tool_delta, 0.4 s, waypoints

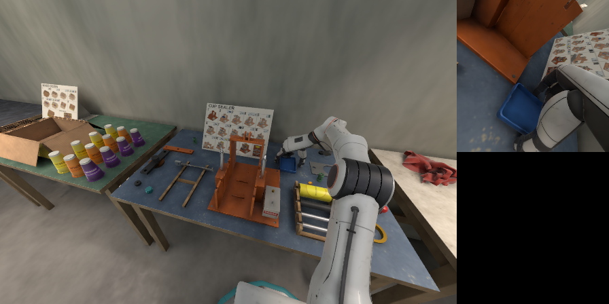R 346 582 668, 5 99 16, -96 0 28, 73, tips 21 2 177, 22 131 178, 9 62 105, -14 57 94, -30 56 85. Base. Head 15 37. Camera 606, 0 60 80, 100 0 0

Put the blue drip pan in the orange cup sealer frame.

R500500500500500500494t500505500i500496500m500500500r500500500l500500500 B500500500
